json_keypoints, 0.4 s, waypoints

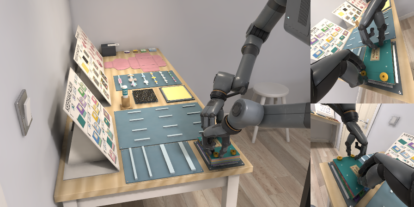R 369 18 52, -9 33 -94, 67 72 19, 9, tips 16 35 124, 25 60 124, 6 60 125, -13 40 67. L 381 135 49, -1 -1 -100, -79 62 1, 21, tips 16 -27 124, 25 -65 125, 6 -65 125, -13 -40 66. Base. Camera 514 1028 649, 7 -90 -42, -100 -6 -3
{"right": {"points": [379.0, -20.6, 165.1, 359.2, 8.1, 49.4, 378.4, 28.9, 54.8], "thumb": [16.2, 34.8, 123.5], "index": [24.7, 60.0, 124.4], "middle": [5.6, 60.4, 124.9], "ring": [-13.1, 40.3, 66.5]}, "left": {"points": [382.3, 135.4, 168.9, 364.8, 147.5, 49.0, 397.2, 122.0, 48.8], "thumb": [16.2, -27.3, 123.8], "index": [25.1, -65.1, 124.8], "middle": [5.6, -65.0, 124.6], "ring": [-13.1, -40.1, 66.2]}, "base": [0.0, 0.0, 0.000]}

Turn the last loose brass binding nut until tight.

{"right": {"points": [380.2, -20.6, 163.0, 359.6, 7.1, 47.1, 380.4, 29.5, 52.9], "thumb": [15.9, 32.3, 123.7], "index": [24.6, 60.2, 124.5], "ring": [-13.3, 40.1, 65.8]}, "left": {"points": [383.3, 135.0, 167.8, 366.0, 140.4, 47.9, 398.7, 129.5, 47.6], "thumb": [17.1, -28.5, 123.5], "index": [24.0, -58.9, 124.8], "middle": [5.6, -60.0, 124.6], "ring": [-13.2, -40.1, 66.3]}, "base": [-0.1, 0.0, 0.000]}
